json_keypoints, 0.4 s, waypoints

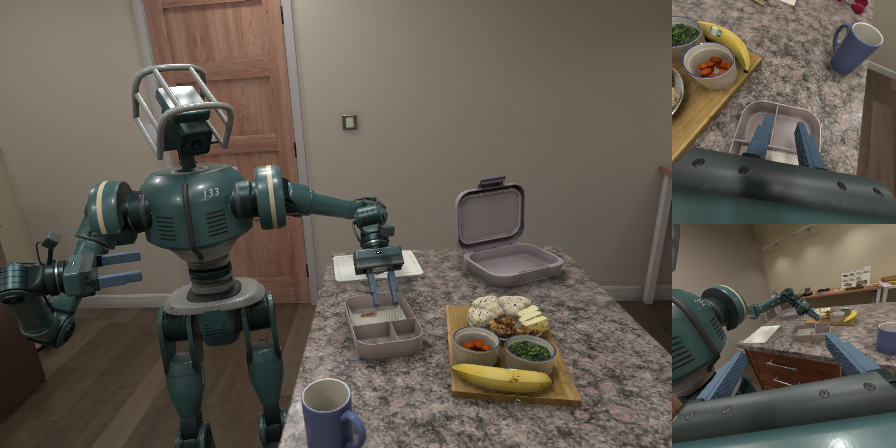R 383 -75 255, -27 96 -7, 96 27 1, 110. L 409 445 112, 71 -2 -71, -4 -100 -1, 32. Base. Camera 1268 233 597, -94 12 -32, 15 99 -7
{"right": {"points": [415.5, -190.5, 263.7, 320.5, -93.0, 254.6, 445.6, -57.6, 256.1]}, "left": {"points": [324.5, 447.3, 196.7, 408.2, 418.9, 111.5, 410.1, 470.7, 111.9]}, "base": [0.0, 0.0, 0.000]}

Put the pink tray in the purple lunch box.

{"right": {"points": [415.6, -190.6, 263.6, 320.6, -93.1, 254.6, 445.7, -57.7, 256.0]}, "left": {"points": [336.4, 456.7, 124.5, 421.7, 429.1, 40.6, 423.1, 480.9, 41.0]}}
